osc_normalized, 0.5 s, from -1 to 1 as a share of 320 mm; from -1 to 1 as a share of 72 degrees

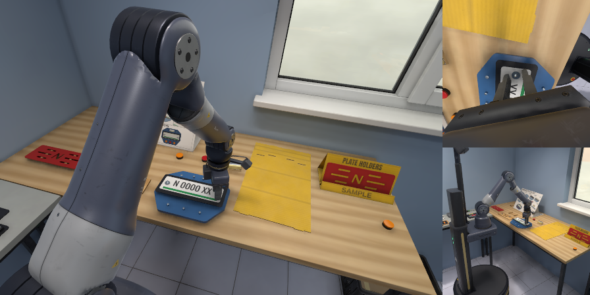R 506 -101 851, 0 -1 -100, -91 -42 1, 27. Base. Camera 3 -216 1426, 78 17 -60, 25 -97 5

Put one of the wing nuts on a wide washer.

[-0.006, 0.074, 0.108, -0.017, -0.019, 0.000, 0.52, 0.000, 0.000, 0.000]
